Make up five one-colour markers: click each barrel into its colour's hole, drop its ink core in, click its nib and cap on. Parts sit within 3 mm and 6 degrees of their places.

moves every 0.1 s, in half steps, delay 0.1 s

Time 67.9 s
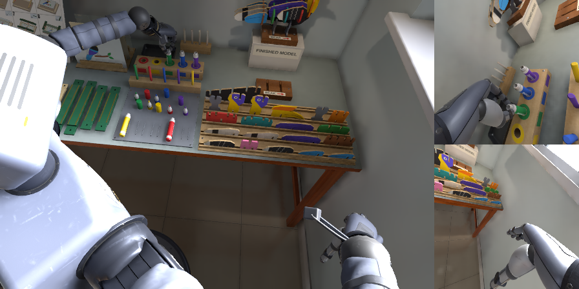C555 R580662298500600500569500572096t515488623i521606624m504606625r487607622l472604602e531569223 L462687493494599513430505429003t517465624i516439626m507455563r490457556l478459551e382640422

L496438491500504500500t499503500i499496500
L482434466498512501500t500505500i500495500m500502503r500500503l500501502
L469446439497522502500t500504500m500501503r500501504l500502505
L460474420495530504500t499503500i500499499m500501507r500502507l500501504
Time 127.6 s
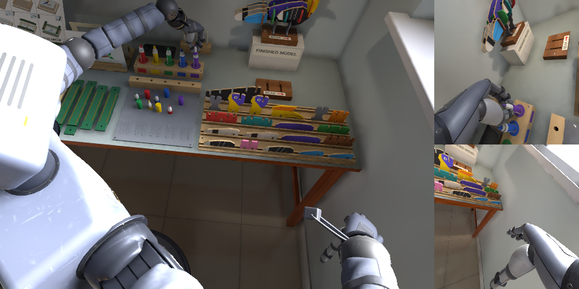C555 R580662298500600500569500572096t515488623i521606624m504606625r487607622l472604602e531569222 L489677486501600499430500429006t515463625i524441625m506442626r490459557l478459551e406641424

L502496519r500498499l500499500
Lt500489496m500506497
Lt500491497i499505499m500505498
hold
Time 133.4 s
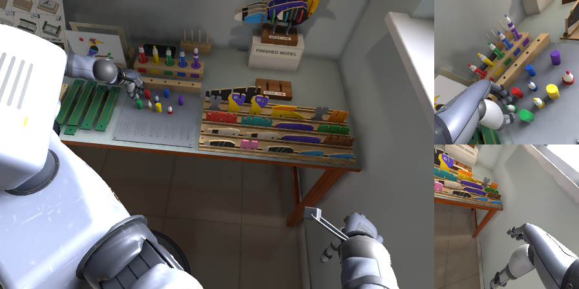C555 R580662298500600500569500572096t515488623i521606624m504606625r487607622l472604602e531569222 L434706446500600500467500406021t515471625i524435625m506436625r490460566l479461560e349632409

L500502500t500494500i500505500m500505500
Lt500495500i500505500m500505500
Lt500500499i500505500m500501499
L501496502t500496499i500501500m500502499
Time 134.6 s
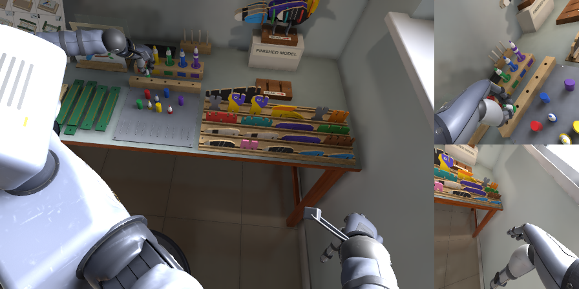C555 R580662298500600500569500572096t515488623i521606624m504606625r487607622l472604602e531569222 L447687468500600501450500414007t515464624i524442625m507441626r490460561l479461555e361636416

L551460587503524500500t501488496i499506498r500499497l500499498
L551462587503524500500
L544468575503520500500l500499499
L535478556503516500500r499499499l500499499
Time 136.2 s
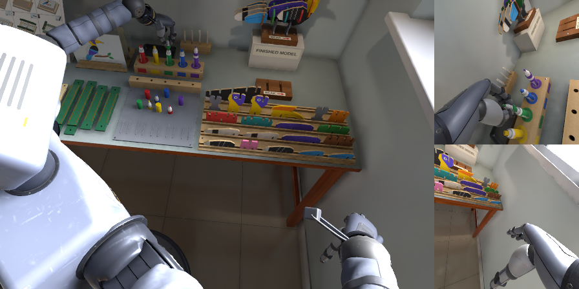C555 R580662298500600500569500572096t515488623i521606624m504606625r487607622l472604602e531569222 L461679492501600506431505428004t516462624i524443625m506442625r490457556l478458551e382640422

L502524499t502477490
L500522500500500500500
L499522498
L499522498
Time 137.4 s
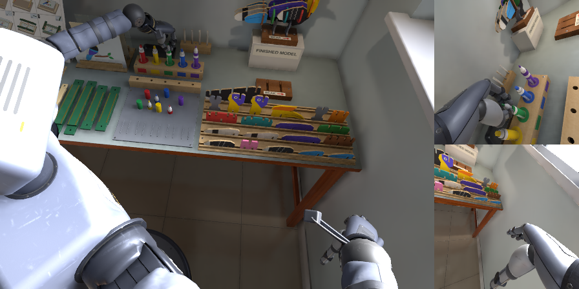C555 R580662297500600501569500572096t515488623i521606624m504606625r487607622l472604602e531569222 L462684492504599509430509429003t516462624i524445624m505442623r490457556l478458551e381643421

L498498504t500501500i500501500m500501500e504488505
L501494504t500502500i500499499m500499499
L500488503t500502500i500498499m499497499
L499460496t500502500i500496500m500496500
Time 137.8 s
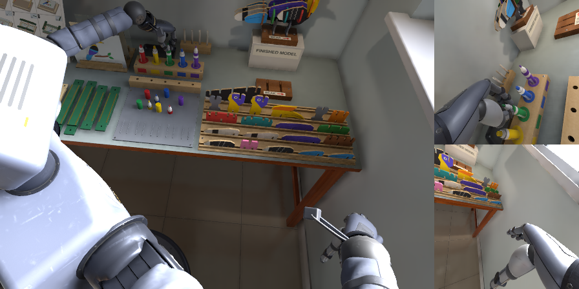C555 R580662299500600500569500572096t515488623i521606624m504606625r487607622l472604602e531569222 L462684492502600507430506429007t516464624i524444625m505441624r490457556l478458551e382641422

L501430484t500506500i500494501m500494501r500501502l500501501
L503430455498498501500i500494501m501496501r500502504l501503503
L508450424497496500500m501498501l501502505
L509486403496496501500t499502500m501500501r500503504
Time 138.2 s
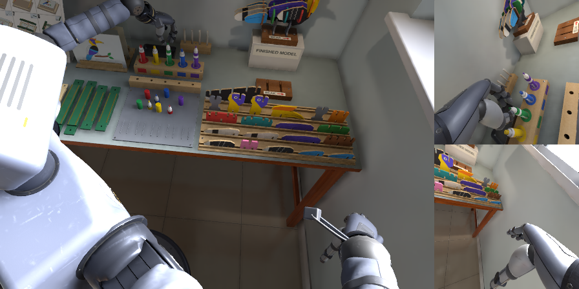C555 R580661298500600500569500572096t515488623i521606624m504606625r487607622l472604602e531569222 L462671486501600506431505428019t516470624i524437625m505435624r490459559l478461553e377637422

L509518393496496501500r500501505l500500502
L509540393496496501500i499499500m501500500l500500502
L508550398496496501500t500501500r500499503
L509556403496496501500l500500502
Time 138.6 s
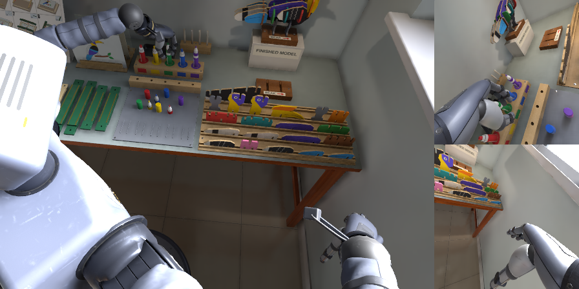C555 R580661298500600500569500572096t515488623i521606624m504606625r487607622l472604602e531569222 L464676463501600504433504426021t515471624i524435625m506435625r490460564l478461557e370639419

L509560403496496501500r500500502e490516490
L509564406496496501500r500500501l500500502e496520491
L510564410496496501500e501526492
L508556424l501500501
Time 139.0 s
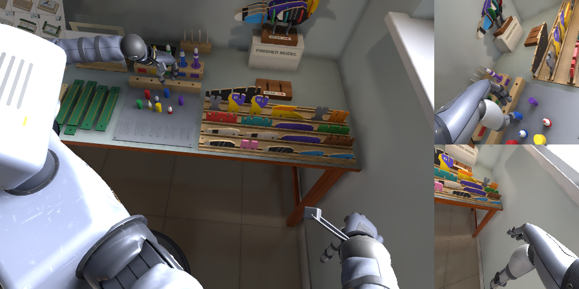C555 R580661298500600500569500572096t515488623i521606624m504606625r487607622l472604602e531569222 L466689443500600502436502423022t515472624i523435625m506435625r490460566l478461559e369644417

L507544442
L503526465497498500500
L501514482
hold
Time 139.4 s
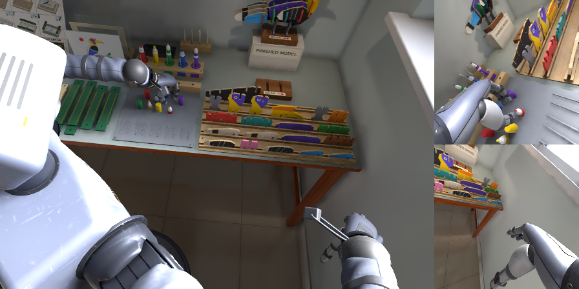C555 R580662298500600500569500572096t515488623i521606624m504606625r487607622l472604602e531569222 L467696432500600501437501423022t515472624i523435625m506435625r490460566l479461559e370647416

hold
hold
hold
hold
L500522500
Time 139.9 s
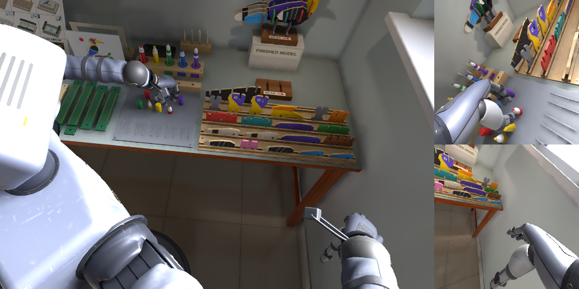C555 R580662298500600500569500572096t515488623i521606624m504606625r487607622l472604602e531569222 L467697432500600500437500422022t515472624i523435625m506435625r490460566l479461559e370648416

L500544500
L500550500
L500540500t500497500i500504500m500504500
L500524500501502502500t500496500
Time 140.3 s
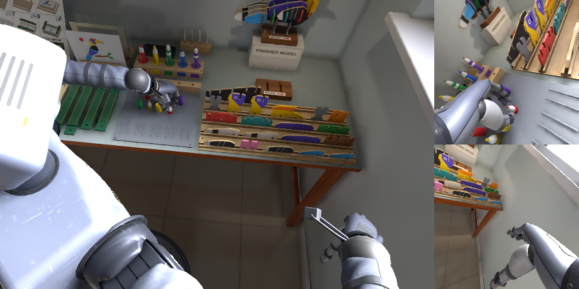C555 R580662298500600500569500572096t515488623i521606624m504606625r487607622l472604602e531569222 L467706432500600500437500422021t515471624i523435625m506436625r490460566l479461559e370651414

L499510498i500505500m500505500
L500502500500500500500t500497500i500505500m500505500
Lt500497500i500505500m500505500
Lt500497500i500505500m500505500
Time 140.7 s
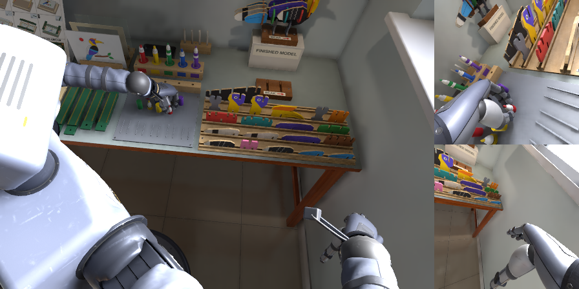C555 R580662298500600500569500572096t515488623i521606624m504606625r487607622l472604602e531569222 L467707432500600500437500423011t515467624i523442625m506442625r490460566l479461559e371652414

L500494500t500501500i500505500m500499500
L496470505t500499500i500502500m500501500
L492442516t501495499i500502499m500503499
L481426534502498499500t501490497i499502498m500505498r500500497l500500498
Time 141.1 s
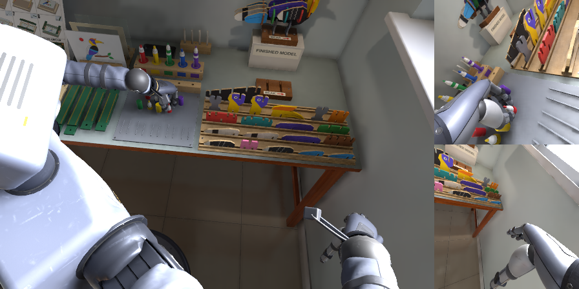C555 R580662298500600500569500572096t515488623i521606624m504606625r487607622l472604602e531569222 L467701433500600500437500423009t515468625i524444626m507443626r490460566l479461559e370649415

L469426556t501494499i500501499m500503499
L461438572501498502500t501494499i499502499r500500497l500500497
L458448580501496502500t501493499i499504499m499503499r500500497
L457458585t501492498m499504498r500500497l501499498
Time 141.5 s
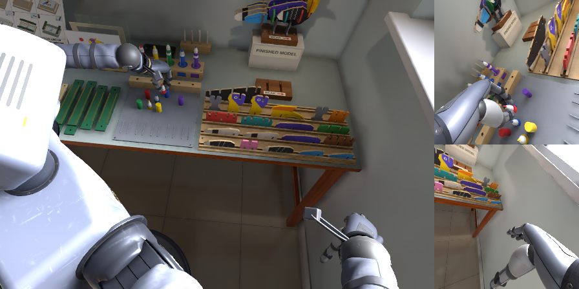C555 R580662298500600500569500572096t515488623i521606624m504606625r487607622l472604602e531569222 L459687447499600501438501421008t515466625i524443625m507443626r490460562l479461556e364640416

L454466588502496499500t501491498i499506499m499505498r500500497l501499498
L452470589503496500500t501491497i499506498m500506498r500500497l501499498
L452474589503496500500t501490497i499507498l500500498
L452478589503496500500t501488496r500499497l500500498e494478502
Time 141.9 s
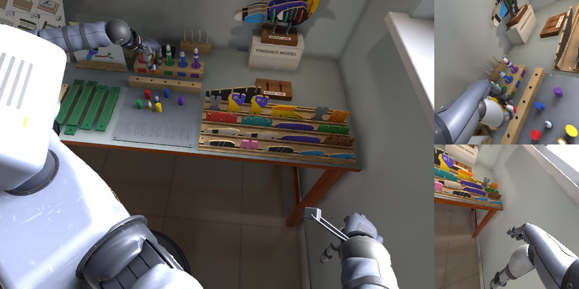C555 R580662298500600500569500572096t515488623i521606624m504606625r487607622l472604602e531569222 L449681466499600502440502420007t515466625i524444626m506444626r491460559l479460554e360635415

L452482589503496500500l500500498
L452484592503496500500m500506497l500499498
L452486589503496500500r499499499
L461488575
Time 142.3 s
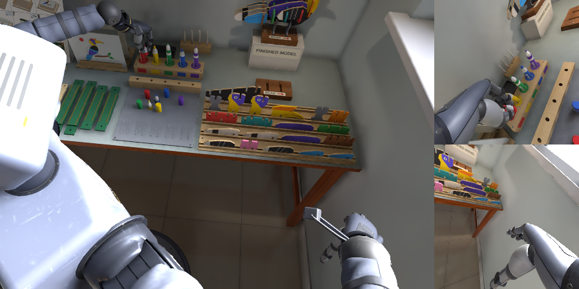C555 R580662298500600500569500572096t515488623i521606624m504606625r487607622l472604602e531569222 L439677486499600504443503418006t515466624i524444626m507444626r490459557l479459551e360632416

L471494555502498499500
L483496533m499506497r500498499l500499500
L490498517503498500500
hold
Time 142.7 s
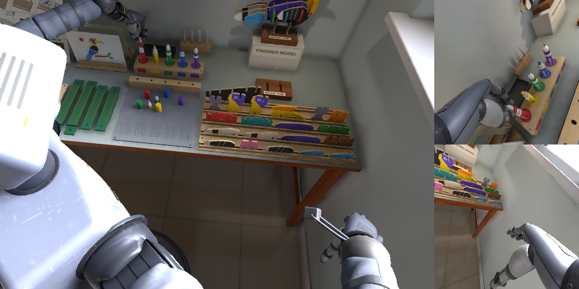C555 R580662298500600500569500572096t515488623i521606624m504606625r487607622l472604602e531569222 L434676494500600505443504418006t515466624i524444626m506444626r490457556l478458551e362633417

hold
hold
L500500500
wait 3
L498506501500500497500t501482494i498510496m499508496
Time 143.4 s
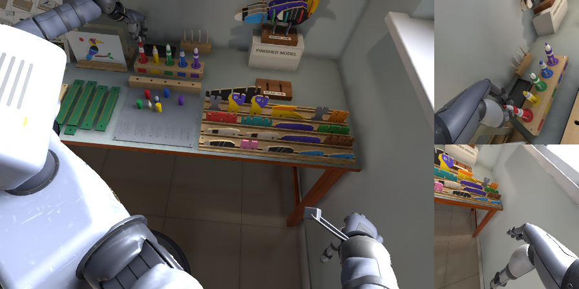C555 R580662298500600500569500572096t515488623i521606624m504606625r487607622l472604602e531569222 L434676494499600505444504417006t515466624i524444626m506444625r490457556l478458551e362633417

L498512501502500496500t502475490i497513494m499512494
L498518501
L498520501t502475490i497513495m500513494
L500522500i497512495
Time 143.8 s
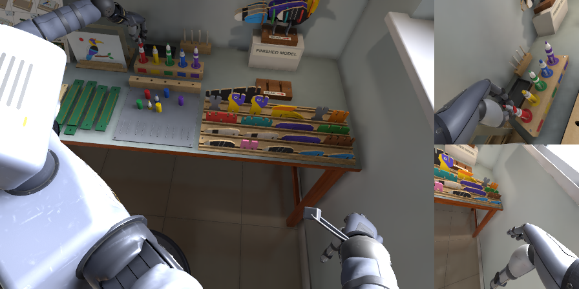C555 R580661298500600500569500572096t515488623i521606624m504606625r487607622l472604602e531569222 L434679495501600506444506418004t515464624i524446625m506444625r490457556l478458551e362633417

L500522500m499513493
L500522500
L499522498
L499524498
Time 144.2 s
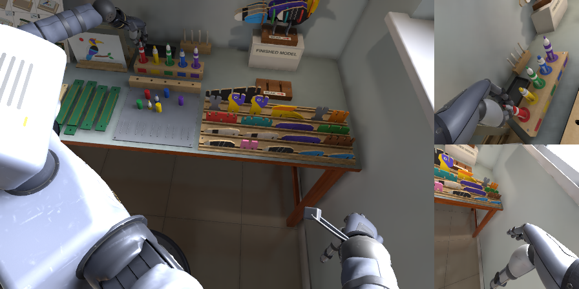C555 R580661298500600500569500572096t515488623i521606624m504606625r487607622l472604602e531569222 L434683495501600506444506418003t515464624i524447625m505445625r490457556l478458551e362635416

L498530497
L498538497
L496544498
L496544498
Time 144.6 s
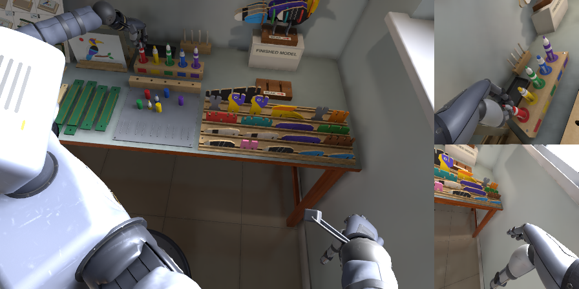C555 R580662297500600500569500572096t515488623i521606624m504606625r487607622l472604602e531569222 L434684494503600508444508418003t515464624i524447625m505445624r490457556l478458551e361635416

L496544498
hold
hold
L498518501t501487496i498505498m501507498
L500498503t500501500i500501500m500501500
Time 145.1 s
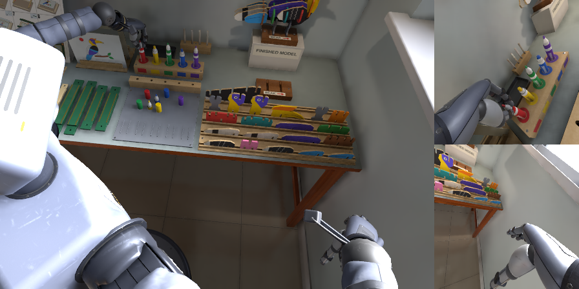C555 R580662297500600501569500572096t515488623i521606624m504606625r487607622l472604602e531569222 L434684494502600508444508418003t515464624i524447625m505444624r490457556l478458551e361635416

L501494504t500502500i500499500m500499500
L501488502t500502500i500498500m499498500
L499464496t500503499i500496499m500496499
L503442488500498500500t500506500i501491500m500492500r500501502l500501501
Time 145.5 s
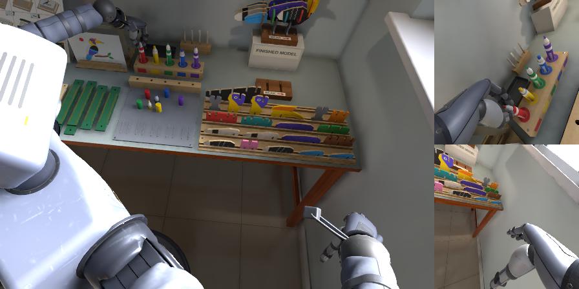C555 R580662298500600500569500572096t515488623i521606624m504606625r487607622l472604602e531569222 L434683495501600506444505417009t515467624i524444625m504442625r490457556l478458551e362635416

L515446461497490500500t500505500i500491500m501493500r500503503l501502505
L526466435497482500500m501496501r500502506l500501503
L533496417497480500500m501499501r500501504l501502505
L534520412497478500500l500501504
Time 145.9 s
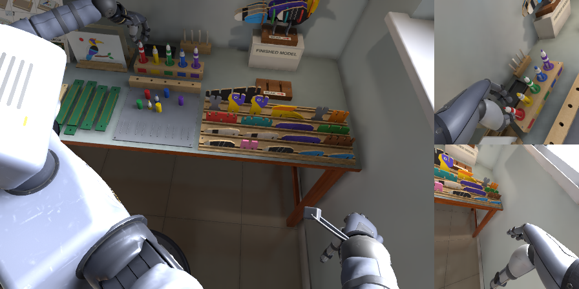C555 R580661298500600500569500572096t515488623i521606624m504606625r487607622l472604602e531569222 L438673485501600505451505413022t515472624i524436625m505435625r490460560l478460555e360632416

L532536413496478501500r500500502
L532546416496478501500r500500502e506512501
L531550419496480501500t500499500r500500502l501500501
L532552420497480500500r500500502l501500501
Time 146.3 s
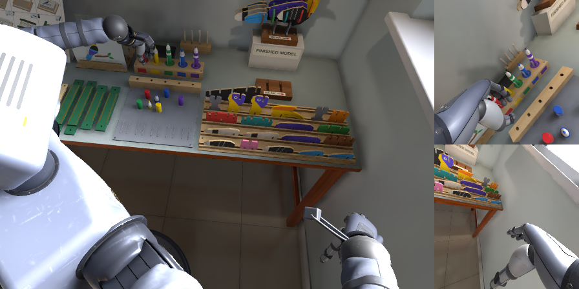C555 R580661298500600500569500572096t515488623i521606624m504606625r487607622l472604602e531569222 L445681466500600503466503406022t515472624i524435625m506435625r490460563l478461558e359634415

L532556420496480498500m501499500r500500502
L529554425496482498500r500500502
L524546439496484501500
L518536454497488502500
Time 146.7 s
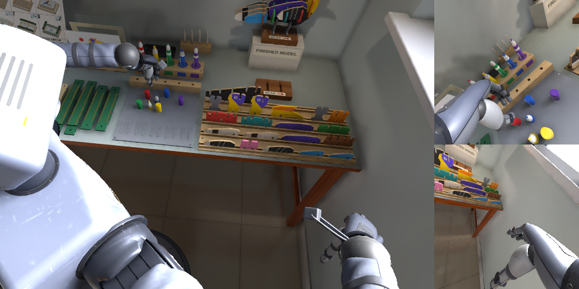C555 R580662298500600500569500572096t515488623i521606624m504606625r487607622l472604602e531569222 L451692450501600501479501402022t515471624i524435625m507434625r490460565l479461559e364641416

L511522472498494501500
L505512486
L502504496500498500500
hold
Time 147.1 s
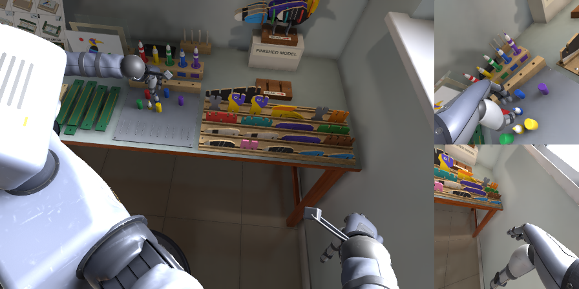C555 R580662298500600500569500572096t515488623i521606624m504606625r487607622l472604602e531569222 L453696445500600500483500401022t515471624i524435625m507434625r490460566l479461559e368646416

hold
hold
hold
L500522500
L500544500
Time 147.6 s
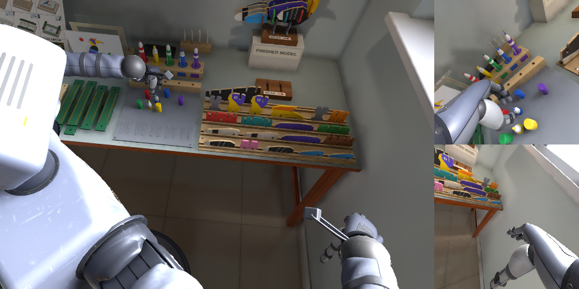C555 R580662298500600500569500572096t515488623i521606624m504606625r487607622l472604602e531569222 L454697445500600500484500401022t515471624i524435625m507434625r490460566l479461559e368646416

L500550500
L498542501t500496500i499503500m500504500
L500526500m500505500
Lt500496500i500503500m500505500
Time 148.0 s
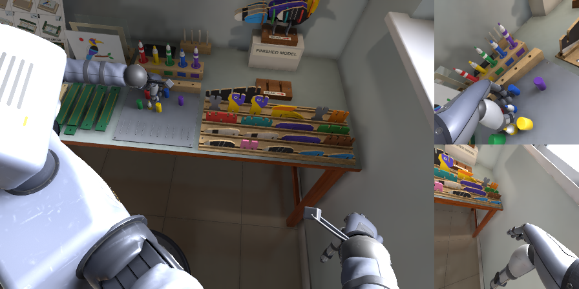C555 R580662298500600500569500572096t515488623i521606624m504606625r487607622l472604602e531569222 L453706445500600500484500401018t515470624i524436625m507436625r490460566l479461559e369649414

L500502500t500496500i500503500m500505500
Lt500496500i500503500m500505500
Lt500496500i500504500m500505500
L501494502500502500500t500501500m500500499
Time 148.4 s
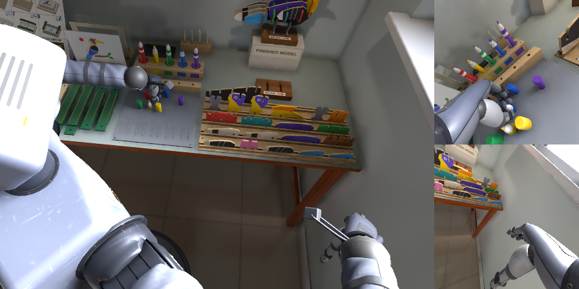C555 R580662298500600500569500572096t515488623i521606624m504606625r487607622l472604602e531569222 L453707445500600500484500401010t515466625i524441625m507441626r490460566l479461559e369650414

L506470511500506500500i500504501
L512442526502510499500i500504500e502472513
L522430549502518499500i500505500
L532432569502524499500t500496499i499502499m499501500
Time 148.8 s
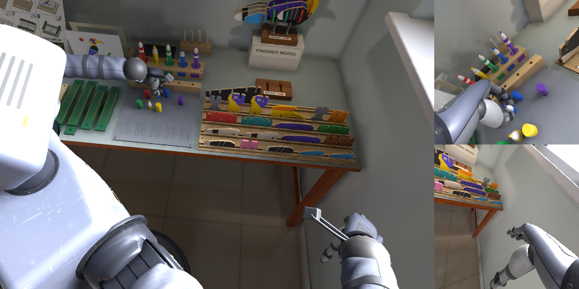C555 R580662298500600500569500572096t515488623i521606624m504606625r487607622l472604602e531569222 L455699448500600501478501402011t515468625i524444626m507441625r490460566l479461559e369647415

L538438579502530499500t501491498i499502499m499503499r500500498l500500499
L541444584503532500500t501492498m500502499r500500497l500500497
L541448587504532499500i499503498m500502499
L542452589504534499500t501493498i499505498r500500497
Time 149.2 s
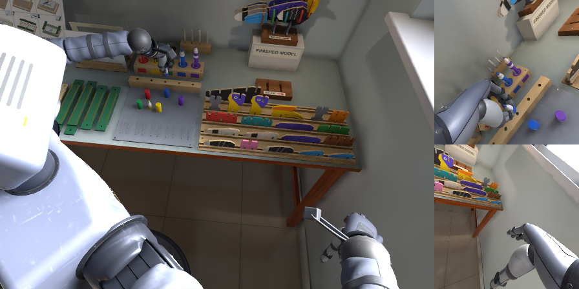C555 R580662298500600500569500572096t515488623i521606624m504606625r487607622l472604602e531569222 L465685468500600502455502411008t515465624i524443626m506442625r490460563l479461557e376642420

L543456590504534499500t501492498i499506498m500503499r500500497l501499498
L542462589504534499500t501491498m500504499l501499498
L537476575503530498500t501490497r500500497l501499498
L528488557502522499500i498506498m500504498l500500498
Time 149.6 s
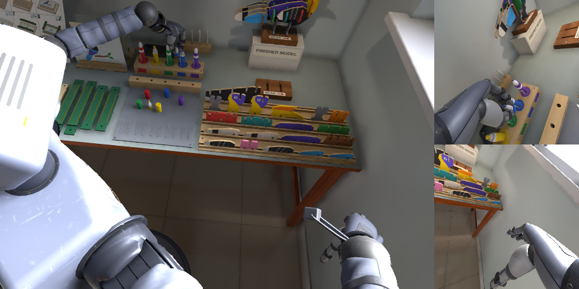C555 R580662298500600500569500572096t515488623i521606624m504606625r487607622l472604602e531569222 L472677485502600504437504423007t515465624i524444625m506442625r490460561l479460555e386641423

L517496535503514500500t502490497r500499497l500500498
L508496517l500500498
Lt502492497i499506498l500499498
L498500501t501494498i499505498m499503499r499499499
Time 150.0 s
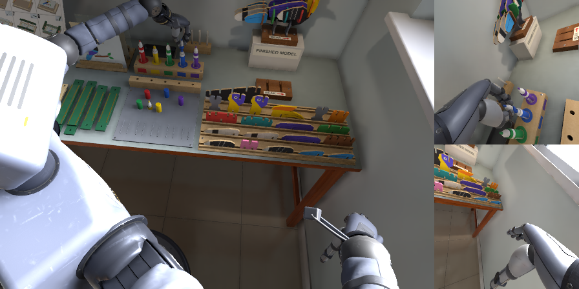C555 R580662298500600500569500572096t515488623i521606624m504606625r487607622l472604602e531569222 L476676491502600504430505429007t515465624i524444625m507442624r491459557l479459552e394639424

hold
Lt501493498m500502499r499499499
L500500500r500499499
hold
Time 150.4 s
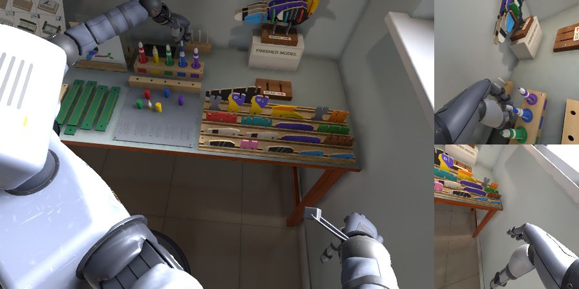C555 R580662298500600500569500572096t515488623i521606624m504606625r487607622l472604602e531569222 L476676491502600505430505428007t515465624i523444625m506442624r490458557l478459551e394639424

hold
L500504500499502496500t501488496i499506498m499504498
L501510502500502493500t502483494i498509497m499507497
L498518501
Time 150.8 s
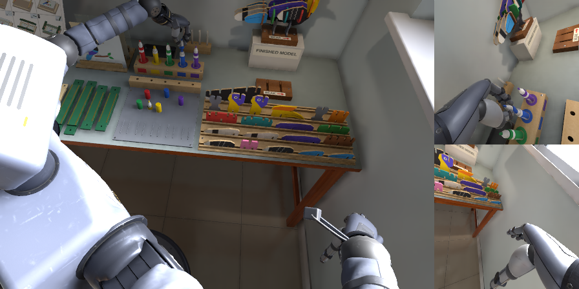C555 R580662298500600500569500572096t515488623i521606624m504606625r487607622l472604602e531569222 L476677491504600504430506429006t515465624i524444625m506442624r490457556l478459551e394640424

L500522500e497502500
L500524500
L500522500
L502522499
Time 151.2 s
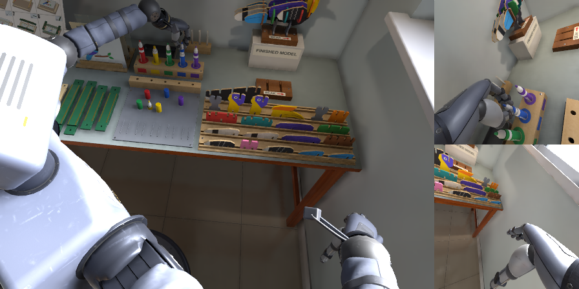C555 R580662298500600500569500572096t515488623i521606624m504606625r487607622l472604602e531569222 L476682492505600504430507429005t515464624i523444625m506442624r490457556l478459551e393641424

L500522500
L499524498
L498530497t501483494i498510496m500508497
L496538498498500501500t501481492i498511495m500509496
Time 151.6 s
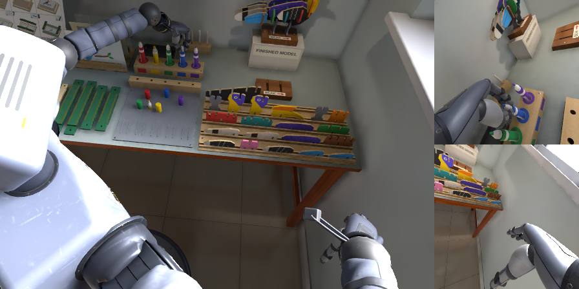C555 R580661298500600500569500572096t515488623i521606624m504606625r487607622l472604602e531569222 L476684491506600506430508429005t515464623i523445625m505443624r490457556l478459551e393642423

L494544499t502478491i498512495m500510496
L494544499t502477491
hold
Lm500510497
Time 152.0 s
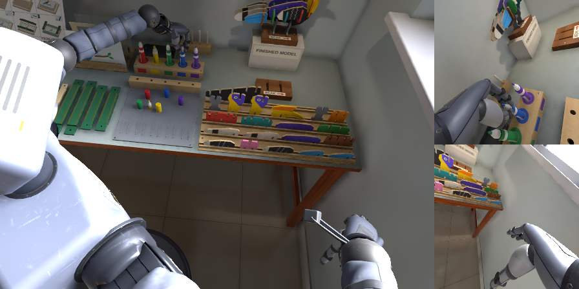C555 R580661297500600500569500572096t515488623i521606624m504606625r487607622l472604602e531569222 L476684491507600507430510429003t516463623i524447625m505442623r490457556l478459551e392643423

hold
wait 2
L498516501t502483494i497508497m500508498
L500496503t500494498i499503499m500503499
L501492504t500501500i500500499m500500499
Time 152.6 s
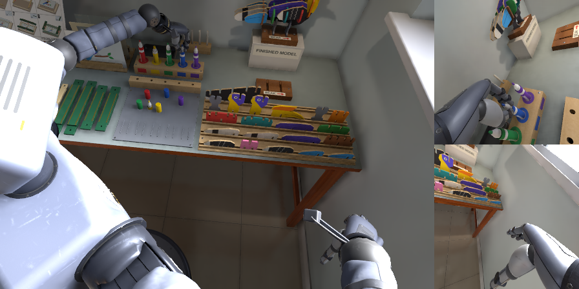C555 R580662298500600500569500572096t515488623i521606624m504606625r487607622l472604602e531569222 L476684491506600506430508429004t516462623i524446625m505442624r490457556l478459551e393643423

L501488502t500502500i500499499m500498499
L500462497t500503500i500497500m500497500
L496436491t500503500i500496500m500496500
L484432469t500505500i500492500m500495501r500501502l500501502
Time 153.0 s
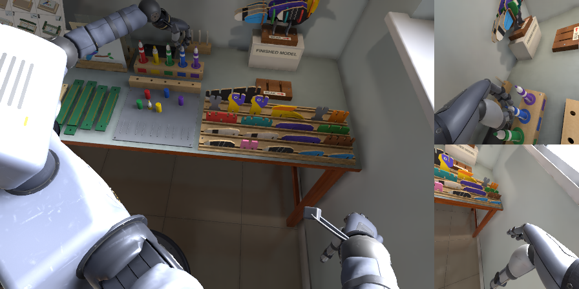C555 R580661298500600500569500572096t515488623i521606624m504606625r487607622l472604602e531569222 L476677491506600505430507429011t515466624i524442625m505438623r490457556l478459551e392640424

L472444446498500501500t500505500i500493500m501497501r500502506l500502505
L460474427497500502500t500504501i499495501m501499502r500500505l500501504
L454504417497500502500m501499502r500501503e421490485
L455526414497500502500m500499501r500500502l501500502e420490480
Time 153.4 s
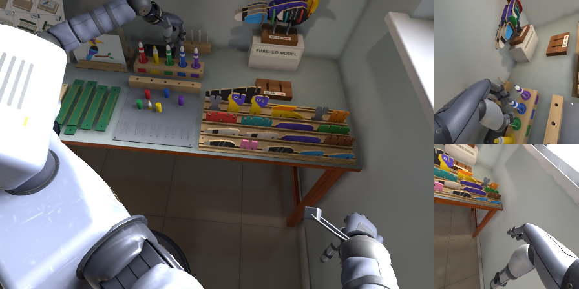C555 R580661298500600500569500572096t515488623i521606624m504606625r487607622l472604602e531569222 L468670477504600504430506429021t515472624i524435625m506435625r490459561l478460556e378637422

L456538415497500502500r500500502
L458546419495500504500r500500502l500500502
L460550420i500499500r500500502l500500502
L460554420497500502500r500500502
